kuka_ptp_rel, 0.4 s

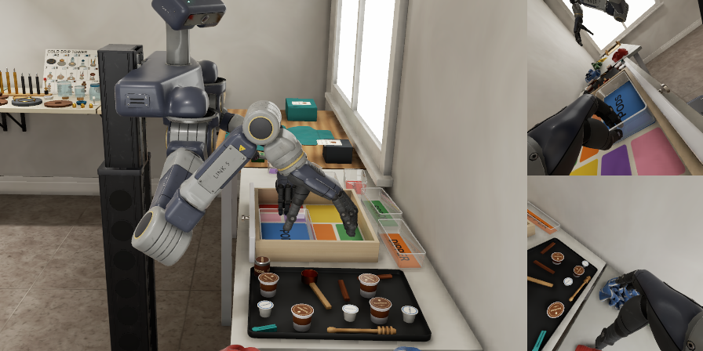R joints 94 70 -40 101 78 -104 -7, 350 -487 1069, 0 0 -100, 100 0 0, 96, tips 15 -12 123, 21 106 124, 4 106 125, -13 107 122, -28 104 102. L joints 85 67 -112 106 116 -58 -81, 325 161 831, -1 -30 -95, -5 95 -30, 0, tips 14 -40 124, 23 -54 126, 5 -54 125, -10 -40 58, -22 -40 53. Torso joints 541. Base. Camera 211 -1525 1531, 3 94 -33, 100 -2 2

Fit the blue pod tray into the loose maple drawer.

L: GRIP(13.4)
L: SET_thumb({thumb_x 0.5, thumb_y 9.1, thumb_z 0.7})
L: SET_index({index_x 0.4, index_y -8.1, index_z 0.1})
L: SET_middle({middle_x 0.0, middle_y -7.8, middle_z 0.4})
L: SET_ring({ring_x 0.1, ring_y -0.3, ring_z 2.6})
L: SET_little({little_x 0.8, little_y 0.0, little_z 1.4})
